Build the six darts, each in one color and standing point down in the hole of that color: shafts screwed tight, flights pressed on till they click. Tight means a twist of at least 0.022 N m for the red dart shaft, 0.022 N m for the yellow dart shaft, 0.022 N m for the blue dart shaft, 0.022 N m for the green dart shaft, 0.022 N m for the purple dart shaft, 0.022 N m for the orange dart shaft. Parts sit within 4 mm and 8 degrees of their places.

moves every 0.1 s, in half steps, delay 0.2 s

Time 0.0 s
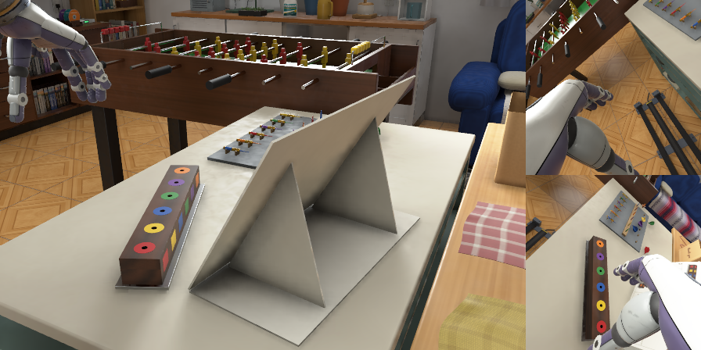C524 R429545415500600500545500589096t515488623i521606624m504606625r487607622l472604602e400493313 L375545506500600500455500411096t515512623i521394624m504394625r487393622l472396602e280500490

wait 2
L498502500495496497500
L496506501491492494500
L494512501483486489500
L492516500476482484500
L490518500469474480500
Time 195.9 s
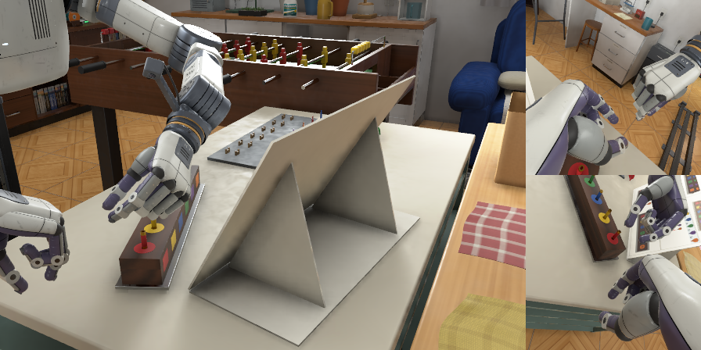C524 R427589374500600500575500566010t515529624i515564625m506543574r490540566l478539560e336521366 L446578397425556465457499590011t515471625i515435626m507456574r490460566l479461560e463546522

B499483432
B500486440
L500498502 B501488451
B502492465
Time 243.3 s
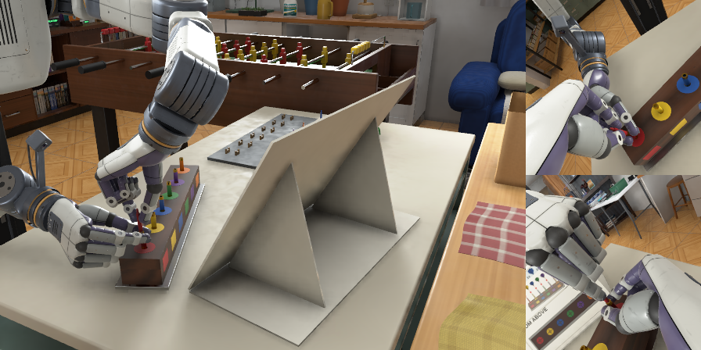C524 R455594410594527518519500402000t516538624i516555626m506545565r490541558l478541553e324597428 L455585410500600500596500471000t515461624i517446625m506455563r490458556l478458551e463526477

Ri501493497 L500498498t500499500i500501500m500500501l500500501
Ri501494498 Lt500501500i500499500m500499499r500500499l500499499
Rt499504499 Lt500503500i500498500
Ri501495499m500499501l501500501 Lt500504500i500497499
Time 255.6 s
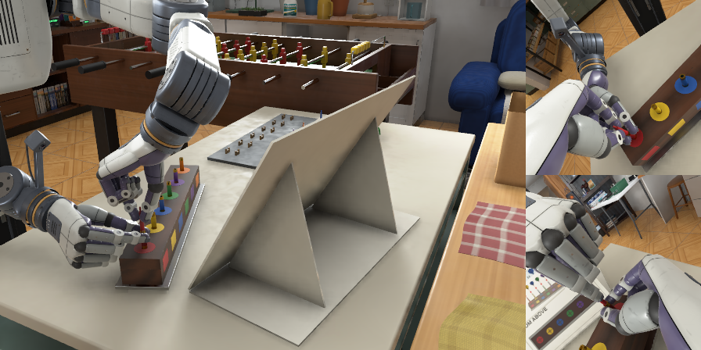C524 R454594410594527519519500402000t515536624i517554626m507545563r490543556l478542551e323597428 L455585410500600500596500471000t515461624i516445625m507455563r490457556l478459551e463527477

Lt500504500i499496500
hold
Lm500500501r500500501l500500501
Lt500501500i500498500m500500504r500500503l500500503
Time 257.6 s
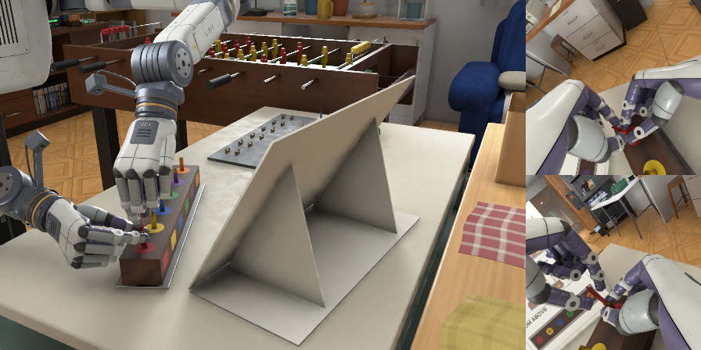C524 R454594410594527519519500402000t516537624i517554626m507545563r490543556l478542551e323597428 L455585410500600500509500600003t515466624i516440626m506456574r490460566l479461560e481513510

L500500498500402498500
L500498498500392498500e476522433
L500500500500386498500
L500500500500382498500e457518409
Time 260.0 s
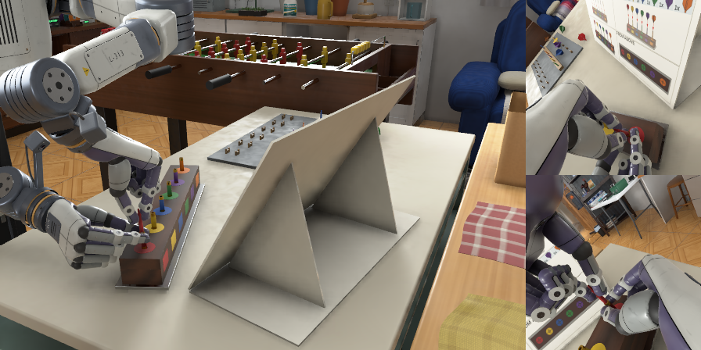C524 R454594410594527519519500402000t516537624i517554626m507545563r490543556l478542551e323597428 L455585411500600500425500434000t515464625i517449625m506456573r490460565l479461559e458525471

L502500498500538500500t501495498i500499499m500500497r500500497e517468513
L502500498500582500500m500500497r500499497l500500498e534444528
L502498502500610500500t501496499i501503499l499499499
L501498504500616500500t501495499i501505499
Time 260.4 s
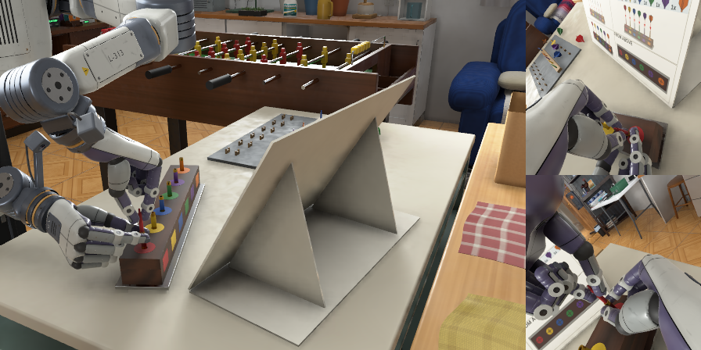C524 R454594410594527519519500402000t516538624i517555626m507545563r490543556l478542551e323597428 L455585410500600500420500441000t515463624i516446626m506456569r490460561l479460555e459523472

L502500502500616500500i501506498m500500498r499499499l500499499
L502500500500616500500t500493498i501507497m500499498
L500500498500616500500i501508497m500499498r500499498l500500498e548480586
L500498498500616500500t500491497i501508497m500499498r500499498e543476587
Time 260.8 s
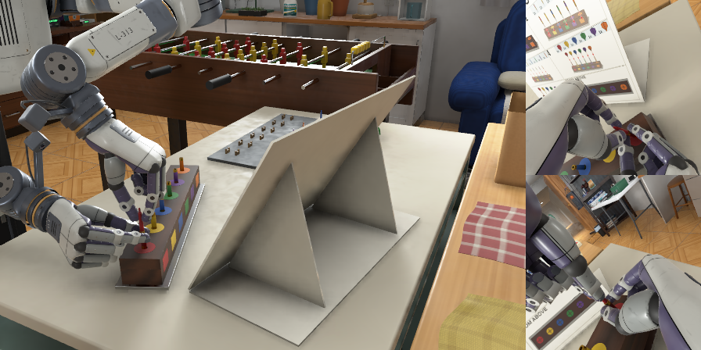C524 R454594410594527519519500402000t516538624i517555626m507545563r490543556l478542551e323597427 L456585411500600500401500517000t516462624i517446626m506456567r490459559l478459554e470514484

L500500500500610500500m500500498l500499498
L502500500500604502500m500500498r500499498e524480565
L502500498498594502500i502509497
L500500498498576502500
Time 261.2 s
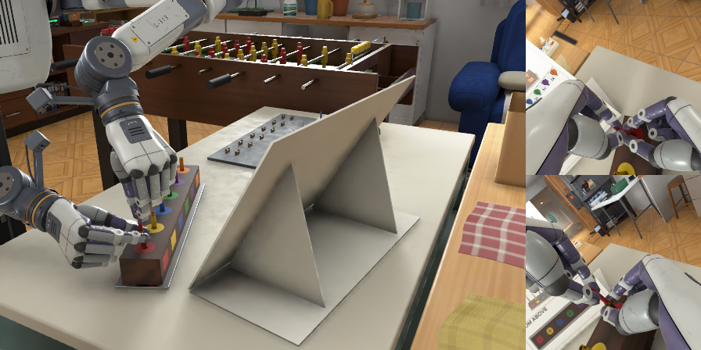C524 R454594410594527519519500402000t516538624i517554626m507545563r490543556l478542551e323597428 L456585411501600501445500583000t516461624i516446625m506455565r490458557l478459552e478509501

L500500498498562502500e499476506
L500500498500556502500
L500500498500554502500
L500500498500556500500e509552512
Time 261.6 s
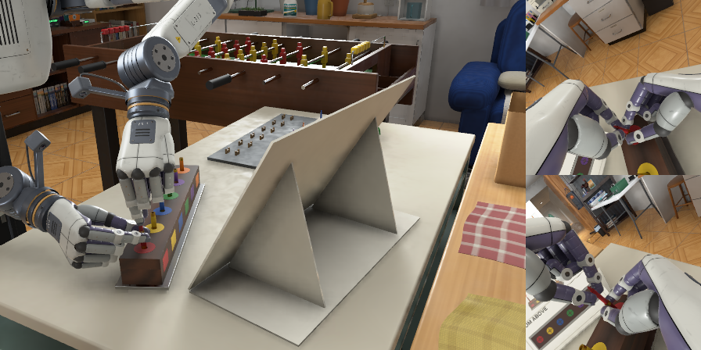C524 R454594410594527519519500402000t516537624i517554626m507545563r490543556l478542551e323597428 L456585410501600500500500600000t515460623i517446626m506455563r490457556l478458551e480505507

Re498498500 L500500500500558500500e509582512
L500500500500560500500t501494498m500500499e501588506
L498500500500568500500e492592489
L500498498500584500500t502495498i501508497
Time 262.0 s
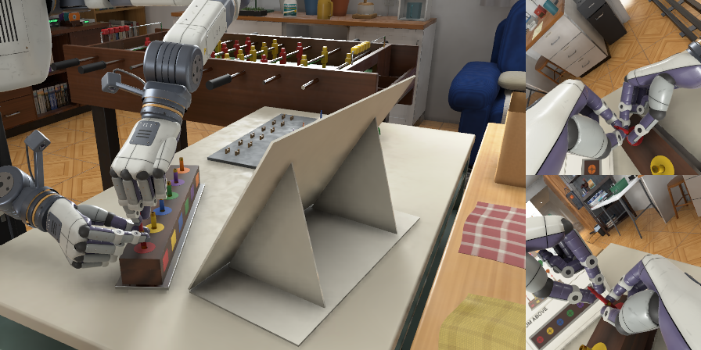C524 R454594410594527519519500402000t516537624i517554626m507545563r490543556l478542551e323596428 L456585410501600500533500594000t515460623i517446626m506455563r490457556l478458551e481513508

L498502500502602500500t501498499i500505498m500500501r500500501
L498500500500612500500t501499500m500500502r500500502l501501501
L498500500502616500500i500505498m500501503r500501503l501501502
L498500502502618500500m500501503l501501503e434490387
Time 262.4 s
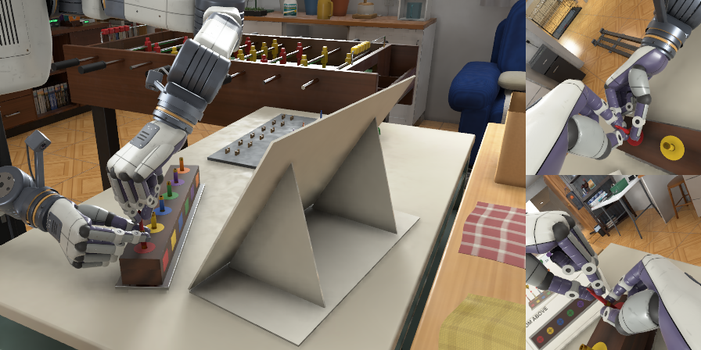C524 R454594410594527519519500402000t516537624i517553626m507545563r490543556l478542551e323597428 L456585410501600500582499557000t516460623i517446626m506455563r490457556l478458551e477527501

L498500502502604500500i501505499m500501503r500501502
L500498502502562500500
L502500502502522498500i501504499l500501501
hold
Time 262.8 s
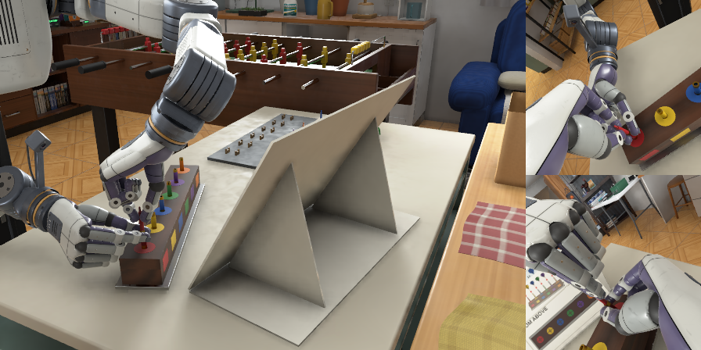C524 R455594410594527519519500402000t516537624i517553626m507545563r490543556l478542551e323597428 L455585410500600499598500480000t516462624i516446625m506456566r490458559l479459554e465527480

L502500502t501496499i501506498
Lt500497499i500504499
Lt500499500i500501500
Lt500502500i500498500
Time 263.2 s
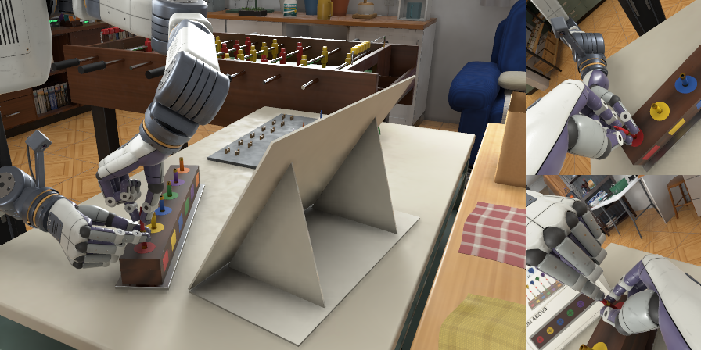C524 R455594410594527519519500402000t516537624i517553626m507545563r490543556l478542551e323597428 L455585410500600500596500471000t515462624i516446626m506456567r490459560l478460555e463527477

Lt501504500i500497500
Lt501505500i500496500
Rt501510497i500492497 Lt501503500
Rt501506498i500495498r499500500 Lt500501500
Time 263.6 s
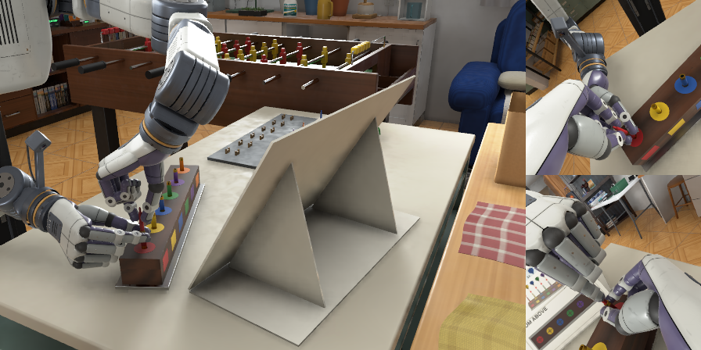C524 R455594410594527519519500402000t516537624i517554626m507545563r490543556l478542551e323597428 L455585410501600500596499471000t515463624i516443626m506456567r490459560l478460555e463527477

Rt500504499i500496499m500500502r500500502l501499501 Li499498499m500500502r500500502l500500502
Rm500500503r500499503l501499502 L500500500500488500500t499500500m500499503e510494510
Rr500499503l501499503 L500500500500448500500m500499504
Rm500500503r500499502 L502500500498410500500t499501500m500500502r500500502l500500502
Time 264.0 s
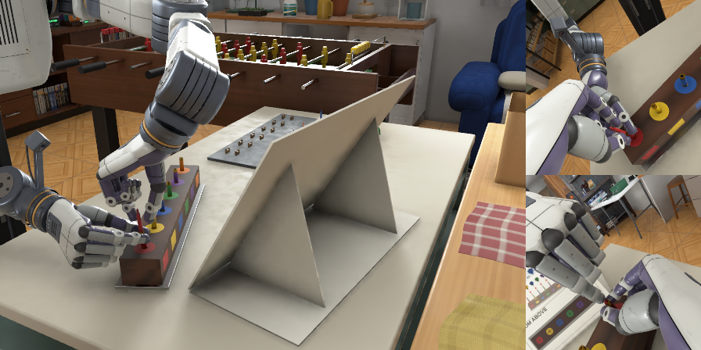C524 R454594410594527519519500402000t516537624i516555626m507545563r490543556l478542551e323597428 L455585410501600500596499471003t516466624i516441626m506456568r490459560l478460555e463527477

L502500502498390500500m500500502e566506613
L502500502498386500500m500500502r500500502
L500498500498386500500r500500502l501500501e547482600
L498498500496392503500m500500502e537460582
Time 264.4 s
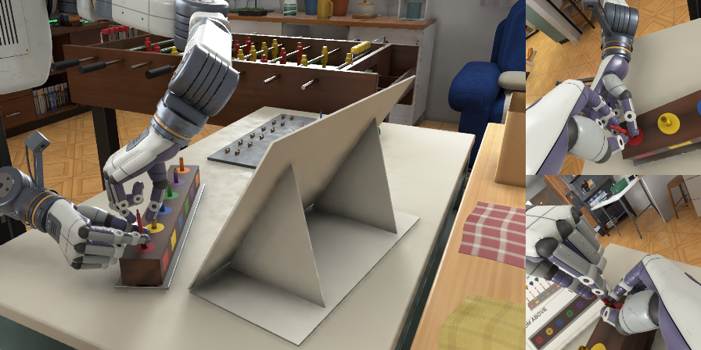C524 R454594410594527519519500402000t516537624i516555626m507544567r490542559l479541554e323597428 L456585410502600500597498523004t515467624i516439625m506456571r490459563l478460557e473527491

L500498500496410503500r500500502l500500501
L500500500498424500500m500501501r500501501
L500500500498430500500l500501501e507442515
L498498500498434500500r500501501e504452507
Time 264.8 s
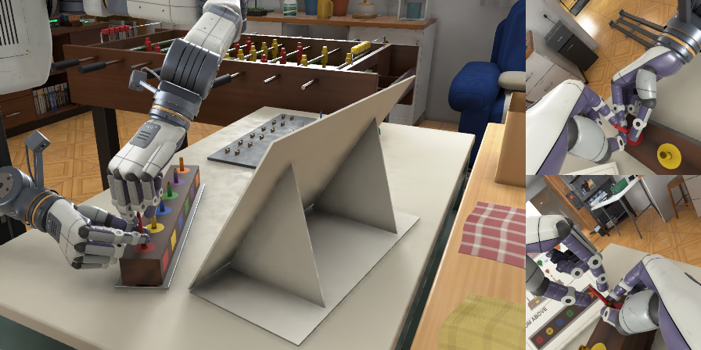C524 R454594410594527519519500402000t516537624i516555626m507544567r490542559l479541554e323597428 L456585410501600501556499583004t515467624i516439625m506456574r490459565l479460558e480521507

L498498502498436500500e504486507
L498500502500436500500
L500502500500430500500
L500498498498420500500
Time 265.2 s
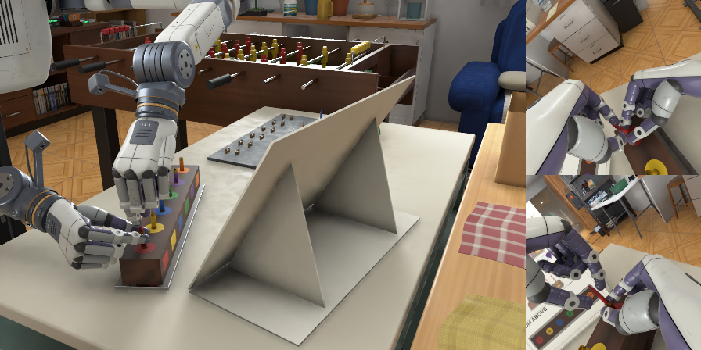C524 R454594410594527519519500402000t516537624i516555626m507544567r490542559l479541554e323597428 L456585410501600500512500599004t515467624i516439625m506457574r490460566l479461559e481513510

L500500498498410500500
L500500500500400498500e480522443
L500500500500392498500
L500498498500388498500e462518414
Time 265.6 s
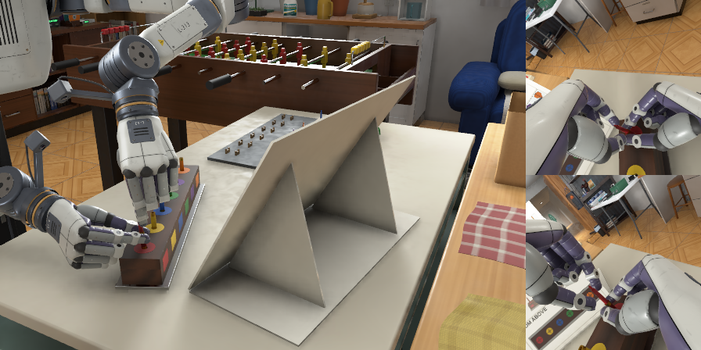C524 R454594410594527519519500402000t516537624i516555626m507544567r490542559l479541554e323597428 L456585410500600500458500591004t515467624i516439625m506457574r490460566l479461560e480517507

L498502500502386500500
L498500500502386500500e447526411
L496502503502388502500e444524418
L496502501502388502500e443494420
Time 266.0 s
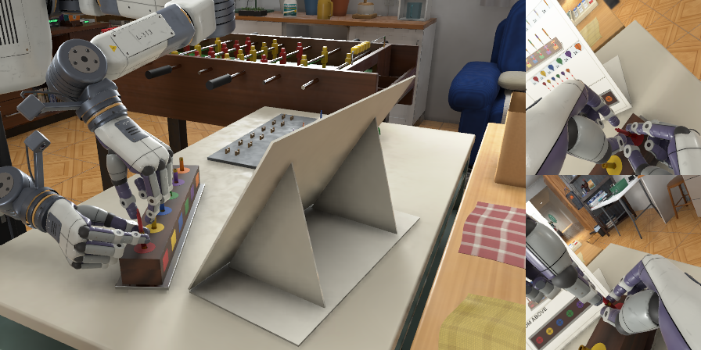C524 R454594410594527519519500402000t516537624i516555626m507544567r490542559l479541554e323597428 L456585410500600499410501545004t515467624i516439625m506457574r490460566l479461560e473521491

L496502501502394500500e444470428
L498498500502432500500e464468454
Rt499505498i501495498r500500501
hold
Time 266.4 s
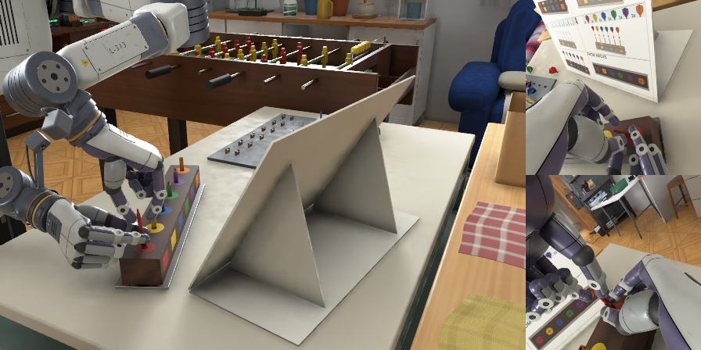C524 R454594410594527519519500402000t516537624i516555626m507544567r490542559l479541554e323597428 L455585411501600499409500459004t515467624i516439625m506457574r490460566l479461560e462521475

L500500502502500500500
hold
Rt500505499i501494498
Rt500504499i500495498
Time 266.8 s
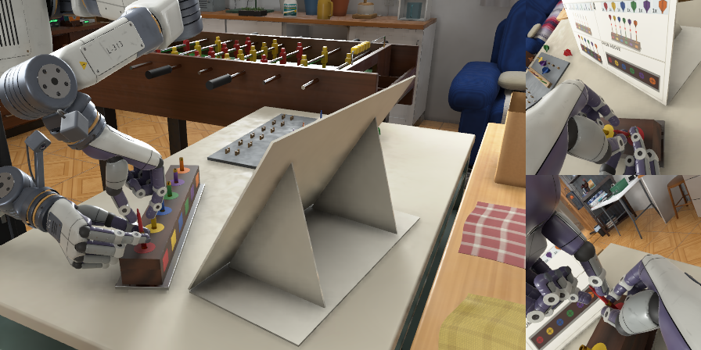C524 R455594410594527519519500402000t515537624i516555626m507544568r490542560l479541554e323598427 L455585411501600500414500449004t515467624i516439625m506457574r490460566l479461560e461519473

Rt500502500i500498500 L500500500
Rt500499500i500501500
Rt500497500i500503500
Rt500495499i500505499
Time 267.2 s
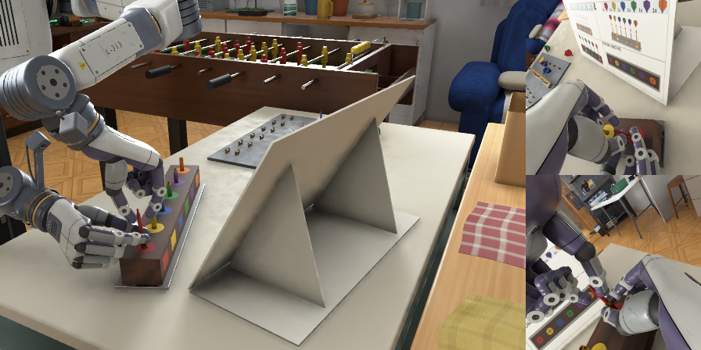C524 R454594410594527519519500402000t515537624i516555626m507544568r490542560l479541554e323598427 L455585411501600500414501449004t515467624i516439625m506457574r490460566l479461560e461519473

Rt500492500i499509499m500500502r500500502l500500502
Rt500496500i499507499l500500503
Ri499504500m500500502r500500503
Rm500500502
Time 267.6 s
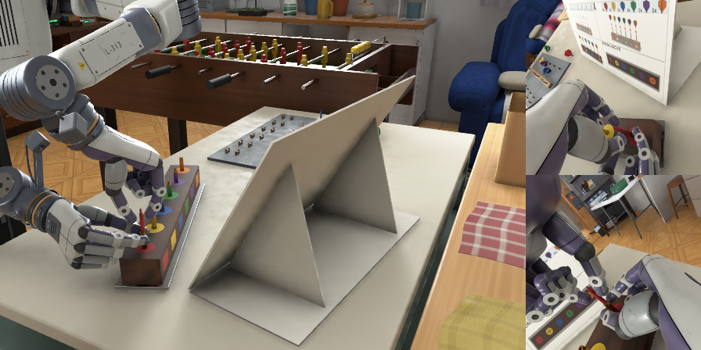C524 R454594410594527519519500402005t515532624i516560625m507544568r490542560l479541554e323598427 L455585411501600500414501449004t515467624i516439625m506457574r490460566l479461560e460519473

Rr500500502l500500502
Rm499500502r500500502
Rm499500502
Rr500499501l500499501
Rm500500502r500499501
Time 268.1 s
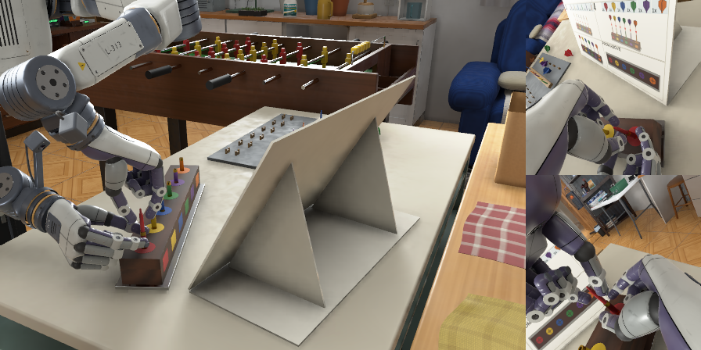C524 R454594410594527519519500402009t515530624i515564625m506544571r490541564l478540558e323598427 L455585411501600500414501449004t515467624i516439625m506457574r490460566l479461560e460519473

hold
R498500500
Rm500499501
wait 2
Rt500504500i501495500
hold
Ri500495500
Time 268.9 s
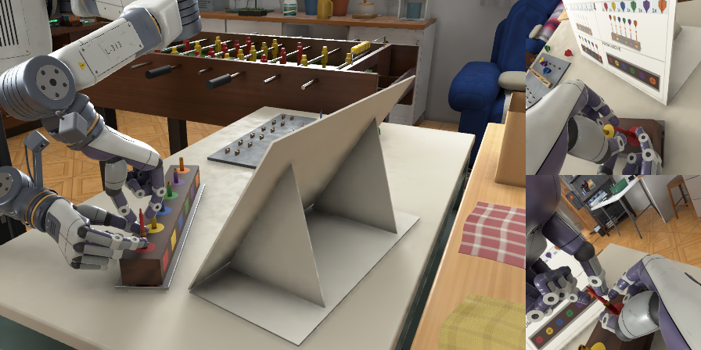C524 R454594410594527519519500402009t515530624i515564625m506543574r490540565l478540559e323598427 L455585411501600500414501449004t515467624i516439625m506457574r490460566l479461560e460519473

Rt500503500i500495500
Rt500503500i500495500
Rt500503500i501495500
Rt500504500i501495500
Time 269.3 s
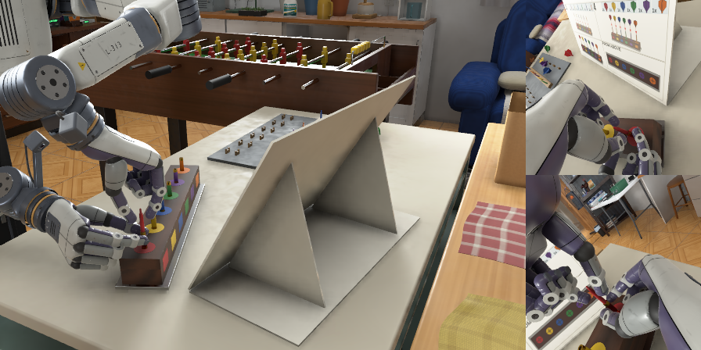C524 R454594410594527519519500402002t515534624i516558626m506543574r490540565l478540559e323598427 L455585411501600500414501449004t515467624i516439625m506457574r490460566l479461560e460519473

Rt500502499i501496498
Rt500507498i501492497m500500498r500500498l501500498
Rt501509497i502490496m500500497r500500497
Rt501510497i501491497m500500497l501501497
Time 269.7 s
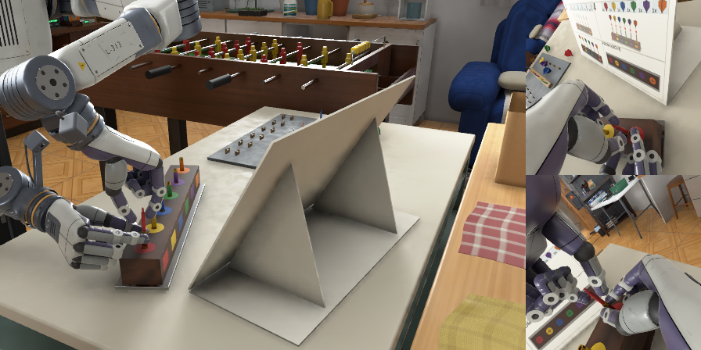C524 R454594410594527519519500402000t515535625i516555626m506543574r490540565l478540559e323598427 L455585411501600500414501449004t515467624i516439625m506457574r490460566l479461560e460519473

Rt501510497i501491497m500500497r500500497
Rt501510497m500500497r500500497l501500498
Rm500500497l500500498
Ri502490496m500500497r500500497l500500498
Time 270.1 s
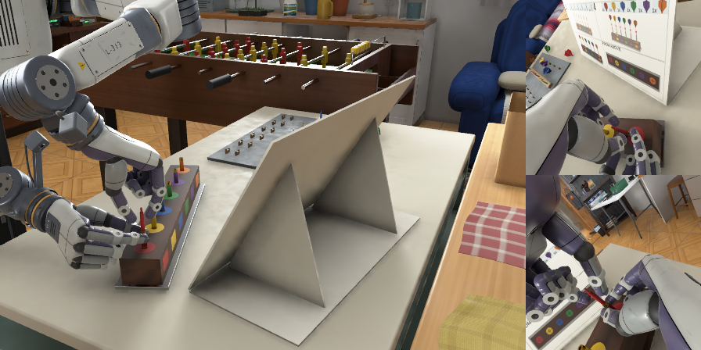C524 R454594410594527519519500402000t515536624i516554626m506543571r490541562l479540556e323598427 L455585411501600500414501449004t515467624i516439625m506457574r490460566l479461560e460519473

hold
Rm500500497r500501497l500501498
hold
Ri501491497m500500497l500501498 L502500500
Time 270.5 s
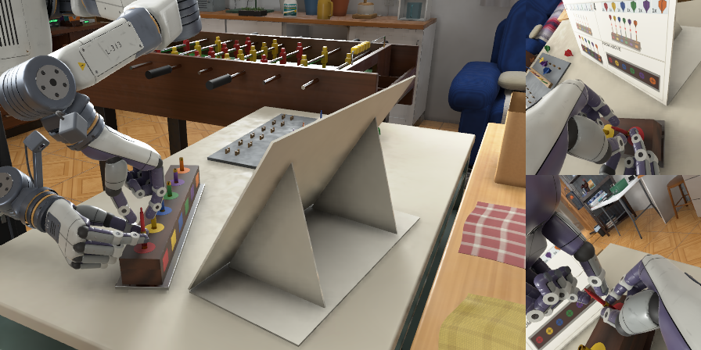C524 R454594410594527519519500402000t515536624i517554625m506543567r490540559l479540554e323598427 L455585411501600500414501449004t515467624i516439625m506457574r490460566l479461560e460519473

R500500498m500501498r499501498l500501498
hold
hold
hold
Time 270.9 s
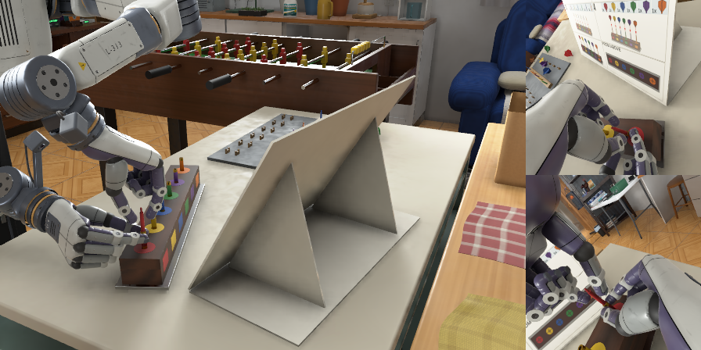C524 R454594410594527519519500402000t515536624i516554625m506544565r491541557l478541552e323598427 L456585411501600500414501449004t515467624i516439625m506457574r490460566l479461560e460519473

L500500502
hold
hold
hold
Rt502511496i502489496m500501499r500501500 Lt500496500i500504500
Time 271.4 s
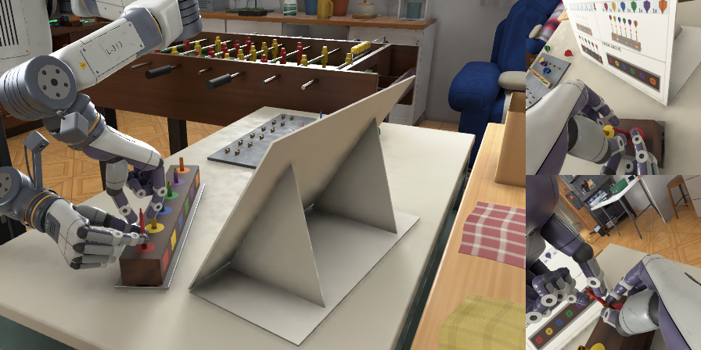C524 R454594409594527519519500402000t515536624i516554626m506544564r490542556l478542551e323598427 L456585411501600500414501449004t515467624i516439625m506457574r490460566l479461560e461519473

Rt502512496
hold
Lt500497500i500504500
Lt500497500i500504500
Lt500496500i500504500
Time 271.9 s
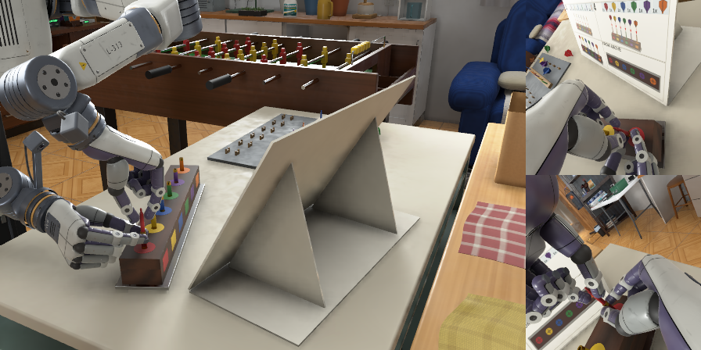C524 R454594409594527519519500402000t516536624i516554626m506545563r490543556l478542551e323598427 L456585411501600500414501449000t515464624i516442625m506457574r490460566l479461560e461519473

Lt500501500
Lt501496498i501504498r500500499
Lt501492497i502508497m500500497r500500497l501499498
Lt501488496i502510496
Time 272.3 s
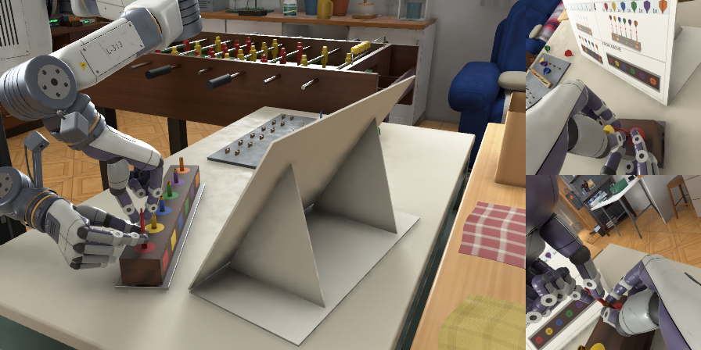C524 R454594410594527519519500402000t516536624i516554626m506545563r490543556l478542551e323598427 L456585411501600500414501449000t515463625i516445626m506457574r490460566l479461560e461519473

Lm500500497r500500497l501500497
Lm500500497r500500497l500500497
Li501510496m500500497
Lt501494498i501506498m500500497r500500497l500500498
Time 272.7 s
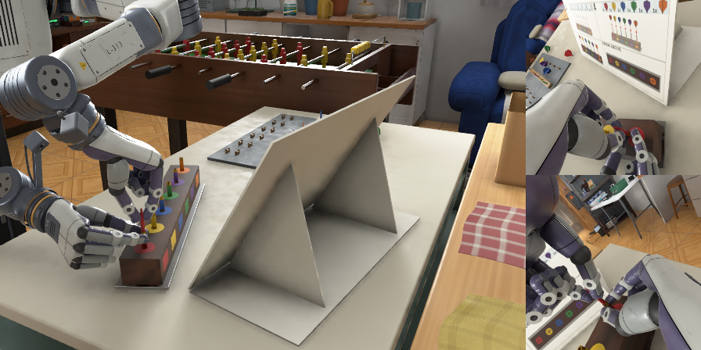C524 R454594409594527519519500402000t516537624i516554626m506545563r490543556l478542551e323598427 L456585411501600500414501449000t515462624i517446625m506457571r490460564l479460558e461519473

L502500500500518500500t501497499i500503499m500500497r500500497l500499498
L502500500500548500500m500500497r500499498
L502500502500572500500t501496499m500499498e535470540
L500498502500580500500r499498500
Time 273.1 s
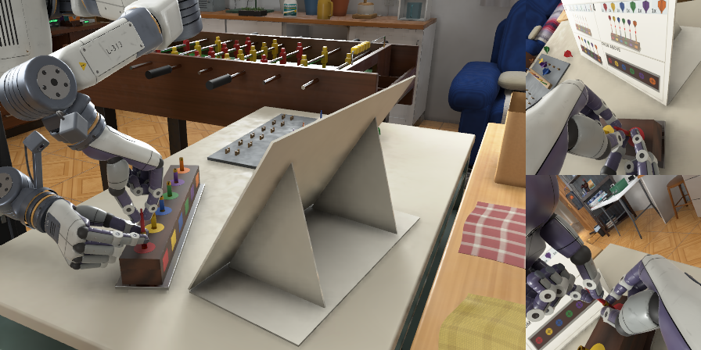C524 R454594409594527519519500402000t516536624i516554626m506545563r490543556l478542551e323598427 L456585411501600500412501452000t515462624i517446625m507456568r491460560l479460554e461519473

L500500500500584500500t500494498i501505498
L500502498500582502500t500493498i501506498r499499499l500500499e538474555
L500500498500564502500t500492497i501507497m500500499r500499498l500499499
L500498500500534500500t500494498i501506498m500500498l500499498
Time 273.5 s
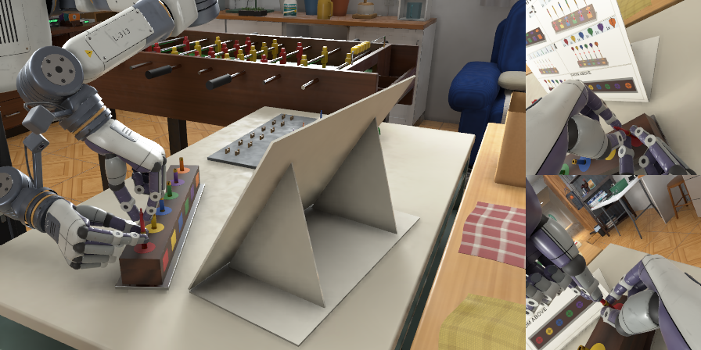C524 R454594410594527519519500402000t516537624i516554626m506545563r490543556l478542551e323596428 L456585411501600500400501506000t516462624i516446625m507456566r490459559l479459554e468514482

Lt500495499i501505499
Lt500497499i501503499m500501500l501500500
Lm500500501r500500501
L502500500500524500500m500500502l501501502
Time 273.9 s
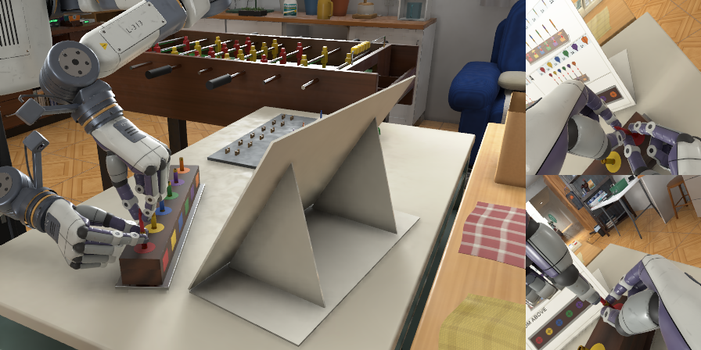C524 R454594409594527519519500402000t516537624i516554626m506545563r490543556l478542551e323597427 L456585411501600500406501535000t515461624i516446625m507455564r490458557l478458552e472511488

L502500500500568500500i500504499e527488550
L502500500500602502500
L500500502500614502500t500496499r500500501e535482583
L500502500498606500500t501495499i501506498e524478565
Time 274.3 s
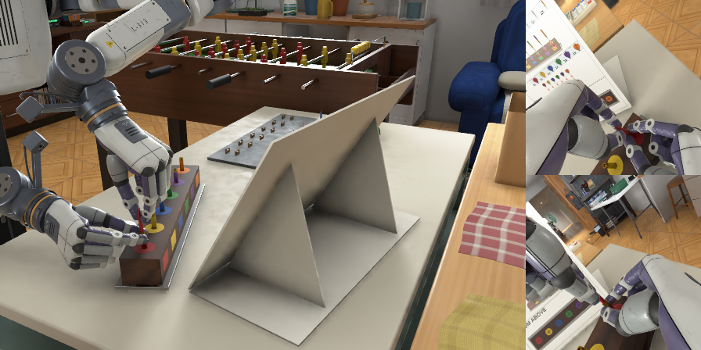C524 R454594409594527519519500402000t516537624i516554626m506545563r490543556l478542551e323597427 L456585410501600500415501553000t515462624i517446625m507456566r490458558l479459553e474510492

L498500498498590500500t501494498i501507497m500500499r500500499l500500499e510464539
L498500498500578502500t501493498i502508497m500500498r500499498l500499498
L498500500500568502500t501492497i502509496
L500500500500562502500i502510496m500500498r499499498
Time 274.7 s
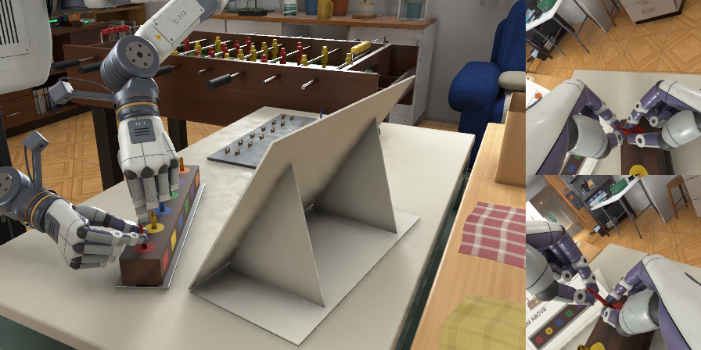C524 R454594410594527519519500402000t516537624i516554626m506545563r490543556l478542551e323597428 L456585410501600500473500596000t515460623i516447625m507456566r490458559l479459554e479504505

L498500500500556500500
L496500499500554500500l500500499e511556514
L496500501500556502500t502494498r500500499e515592521
L498500502500564502500e506608509
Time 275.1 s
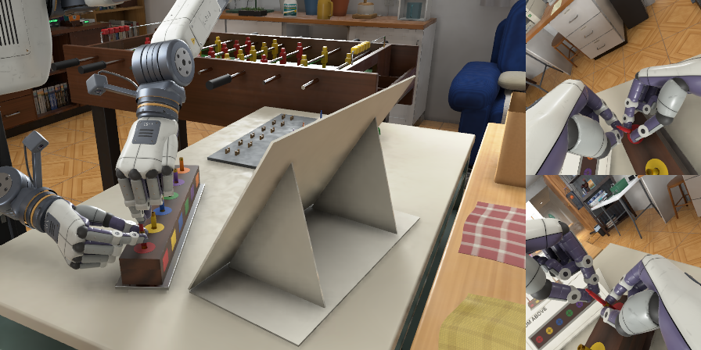C524 R454594410594527519519500402000t515536624i517554625m506545563r490543556l478542551e323597427 L456585410501600500518500598000t514458622i517448624m507455564r490457557l478458552e479502506

L496500503500576502500m500499499e492610491
L496502503502584502500e480590463
L496502503502598500500
L497502505502610500500
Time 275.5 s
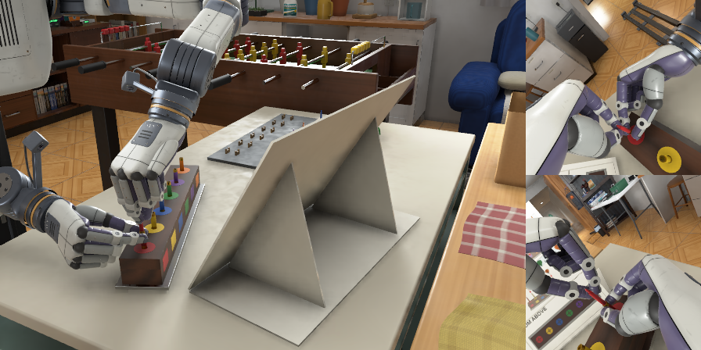C524 R454594410594527519519500402000t515536624i517554625m506545563r490543556l478542551e323597427 L456585410501600499559500581000t514457622i517448624m507455563r490457556l478458551e480522507

L497502505502616500500
L499502506504608499500e442492396
L499500506504568499500
L502500508504526499500
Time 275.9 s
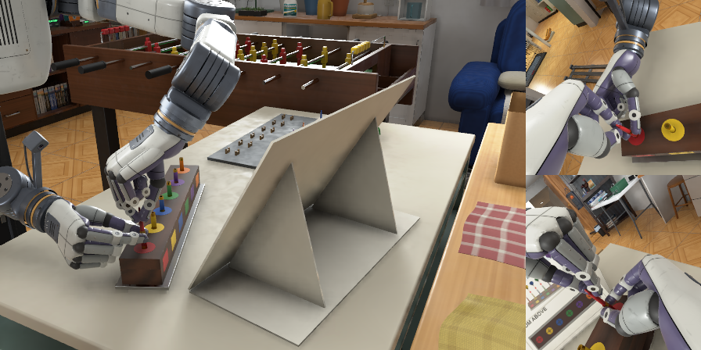C524 R454594410594527519519500402000t515536624i517554625m506545563r490543556l478542551e323597428 L456585409501600498598500520000t513457622i517447625m507454563r490457556l478458551e472529491

L504500507
hold
Li501508497
Lt503499500i500504499m500500502r500501502l500501501
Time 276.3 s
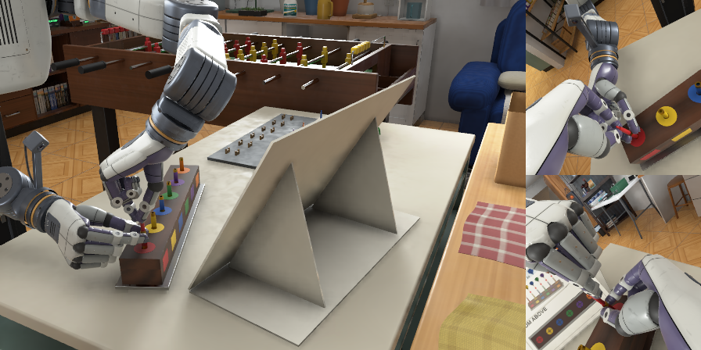C524 R454594410594527519519500402000t516536624i517554625m506545563r490543556l478542551e323597428 L455585409500600499599500490000t513457622i517448624m507454563r490457556l478458551e467528482

Lt502506501i499496500m500502506r500502506l501501503
Lt503509502i499492501m500503509r500501506l501502507
Lt503510502i499491501m500501508r500501505
Lt502508502i499493501
